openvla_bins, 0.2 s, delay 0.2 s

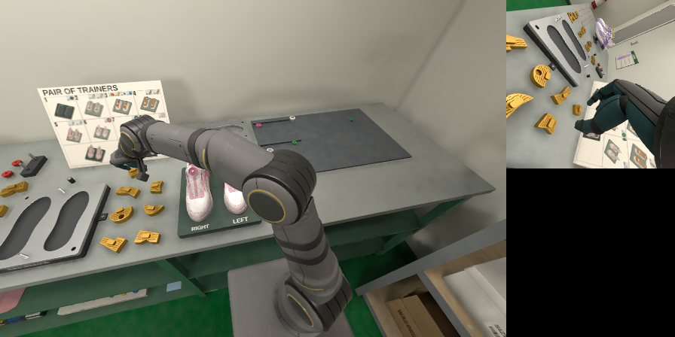R -350 0 559, -7 37 93, -100 -8 -4, 22, tips 13 16 105, 13 63 106, 5 37 63. Base. Head -12 48. Camera 1390, 0 -67 -74

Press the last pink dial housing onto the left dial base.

140 110 153 115 146 172 78 128 126 128 128 128 128 128 128 128 128 128 128 128 128
